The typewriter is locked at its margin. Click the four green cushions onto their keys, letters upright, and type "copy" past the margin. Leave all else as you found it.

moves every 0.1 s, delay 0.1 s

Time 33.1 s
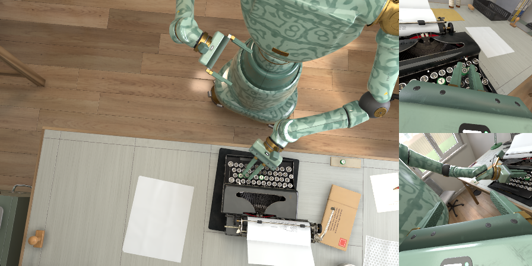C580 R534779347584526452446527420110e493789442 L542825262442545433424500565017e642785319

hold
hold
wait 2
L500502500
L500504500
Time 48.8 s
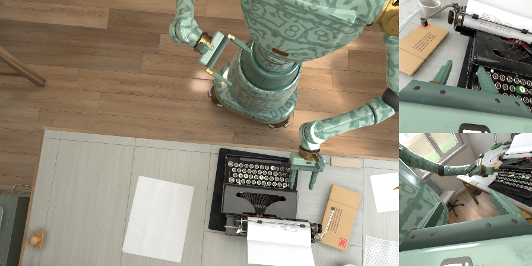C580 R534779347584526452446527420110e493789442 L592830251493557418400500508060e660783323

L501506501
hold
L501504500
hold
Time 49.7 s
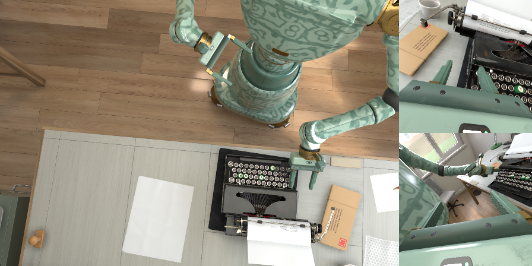C580 R534779347584526452446527420110e493789442 L591825252492557418400500510060e662781322

L464495523500512500500
L460499526500513500500
L459502528500514500500e486507502
L459505527500514500500e485506501
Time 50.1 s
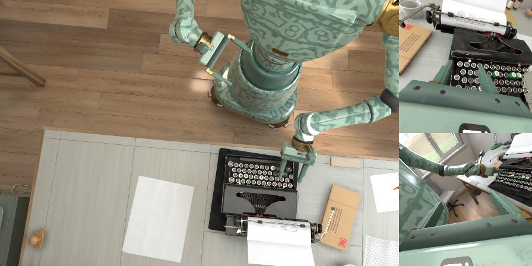C580 R534779347584526452446527420110e493789442 L577823262479558421404500526060e657784322

L463508524500513501500e485506502
L469509521500511501500
L479510515500508500500
L488512509500505500500
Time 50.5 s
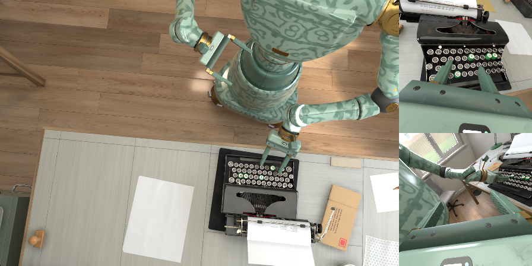C580 R534779347584526452446527420110e493789442 L562827271465557426409500543060e651787324

L495517504
L499520501
L501516500
hold
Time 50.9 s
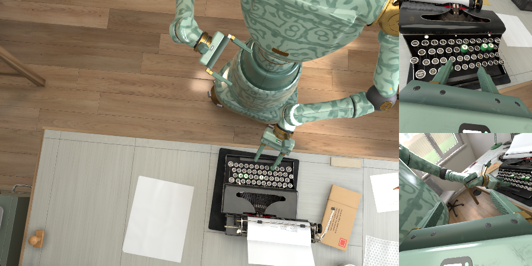C580 R534779347584526452446527420110e493789442 L560834273463557427411500545060e650789326

L501492500
L499478500
L489471497e494494487
L478473493e481494485
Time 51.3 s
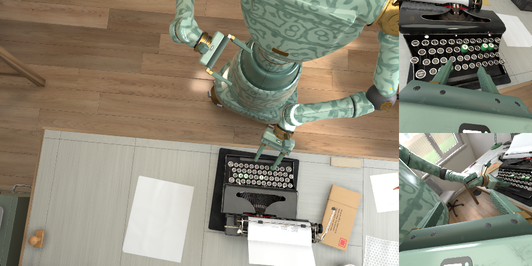C580 R534779347584526452446527420110e493789442 L560829273463557427411500545060e649787324

L466481489e468497487
L459490487e459498491
L458496487e457498494
L463500489e461497497
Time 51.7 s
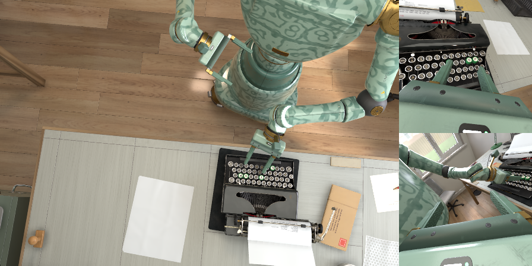C580 R534779347584526452446527420110e493789442 L545823268463557427411500545060e634786320

L473504493
L483506496
L493513498
L498519499
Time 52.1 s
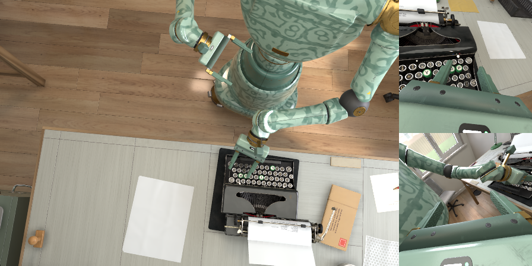C580 R534779347584526452446527420110e493789442 L535825265463557427411500545060e625786321

L500517500
hold
L501492501
L499479501
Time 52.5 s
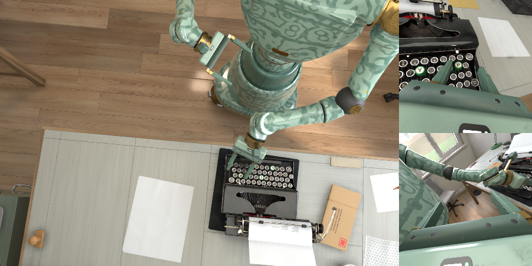C580 R534779347584526452446527420110e493789442 L535830265463557427411500545060e624787322

L491482500e494494493
L484495501e484495497
L486509501
L494518501
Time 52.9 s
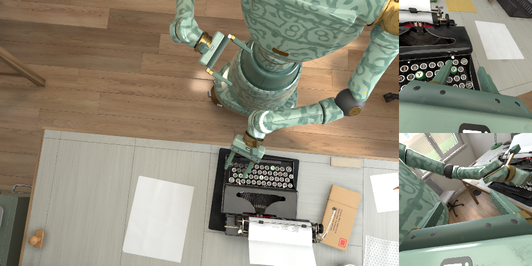C580 R534779347584526452446527420110e493789442 L531825265463557427411500545060e621785320

L500516501
hold
L501491500
L503479499
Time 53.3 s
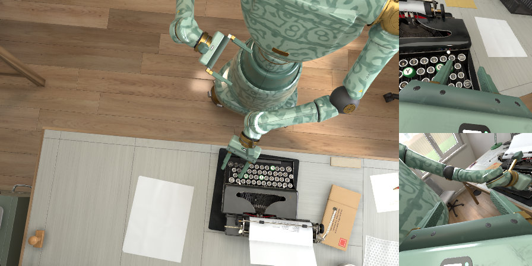C580 R534779347584526452446527420110e493789442 L530830265463557427411500545060e619786322

L516478498
L530485498e532499490
L538495497e538499493
L538501496e537500497
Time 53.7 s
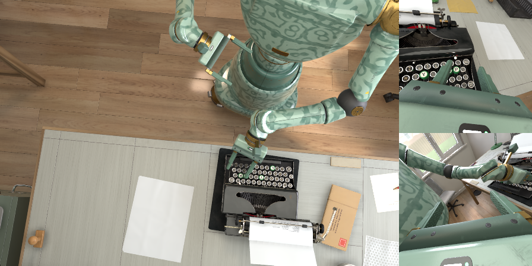C580 R534779347584526452446527420110e493789442 L538822265463557427411500545060e631785319

L529505497e527501501
L518508499e516502502
L508514500e505503505
L503520501e499505507
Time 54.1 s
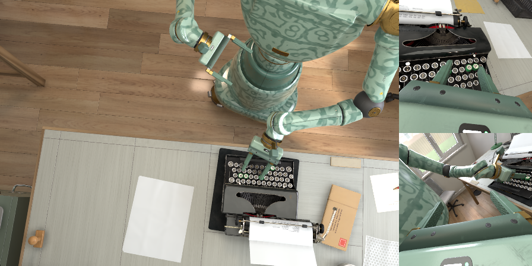C580 R534779347584526452446527420110e493789442 L548825264463557427411500545060e639786320

L500517500
L500510500
hold
hold
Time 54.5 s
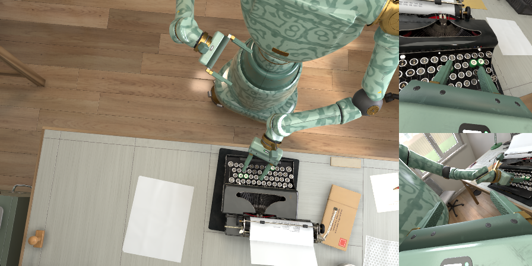C580 R534779347584526452446527420110e493789442 L549831264463557427411500545060e638787321

hold
L500488500
L501475501500500500511
L503465504499499500500
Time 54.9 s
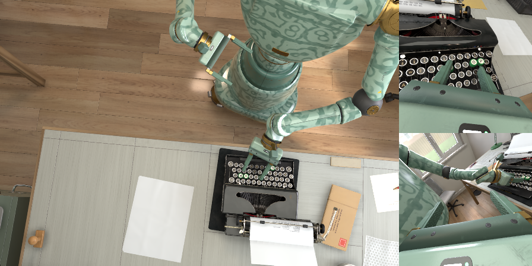C580 R534779347584526452446527420110e493789442 L549827264463557427411500545061e639786320

L505463508498497501524e507493492
L509465514497494502500
L512469518496493502515
L511477518495493502500
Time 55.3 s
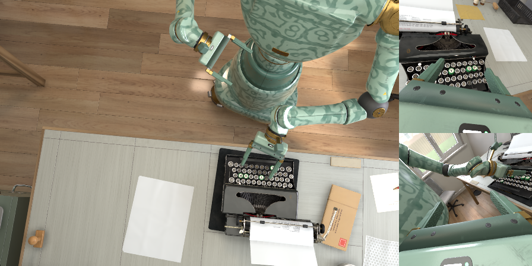C580 R534779347584526452446527420110e493789442 L552813268466554423408500540108e642785319

L509485515496494502500
L505493509
L502497503499499500500
L500499500
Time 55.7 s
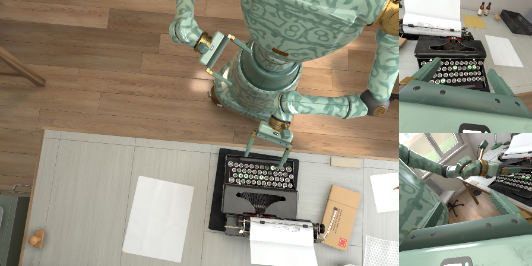C580 R534779347584526452446527420110e493789442 L555808273470550419406500534110e643786321

hold
hold
hold
hold
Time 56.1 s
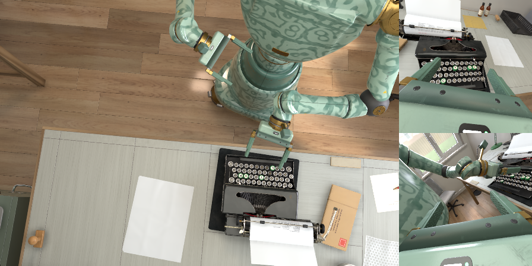C580 R534779347584526452446527420110e493789442 L555808273470550419406500534110e643786321

hold
hold
hold
hold
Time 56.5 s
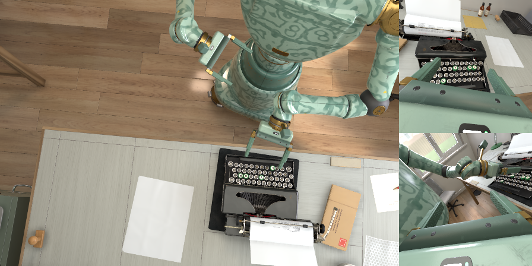C580 R534779347584526452446527420110e493789442 L555808273470550419406500534110e643786321

done
